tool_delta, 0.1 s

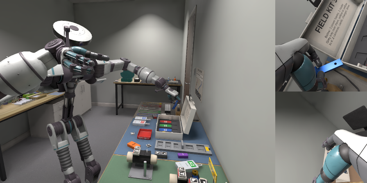R -136 33 604, 97 18 -15, -18 13 -98, 119, tips 21 -14 152, 30 130 154, 6 130 155. L 370 475 1568, 38 92 10, -69 21 69, 7, tips 24 -37 134, 27 -73 136, 9 -56 78. Base. Camera 626, 0 22 97, 100 0 0

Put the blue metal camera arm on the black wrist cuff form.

R501500500t500500500 L556496479506497519493t501491496i501507496m500500500 B500500500
